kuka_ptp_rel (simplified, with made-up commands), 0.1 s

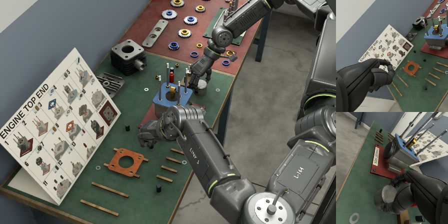R joints 83 58 -119 97 106 -22 -37, 488 -224 842, 0 0 -100, 52 85 1, 43, tips 13 10 104, 20 65 106, 5 66 105, -8 34 51, -18 33 46. L joints 124 80 -121 128 75 -58 36, 457 283 1072, -1 0 -100, -96 27 1, 0, tips 28 -65 79, 24 -92 102, 5 -34 54, -8 -32 49, -18 -32 46. Torso joints 761. Base. Camera 170 928 1954, 25 -64 -73, -93 -37 1

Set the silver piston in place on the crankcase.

R: PTP_REL {A1 0.39, A2 0.21, A3 -0.02, A4 0.30, A5 -0.13, A6 -0.29, A7 0.27}
R: GRIP(28.1)
R: SET_little({little_x 0.0, little_y 0.0, little_z -1.1})
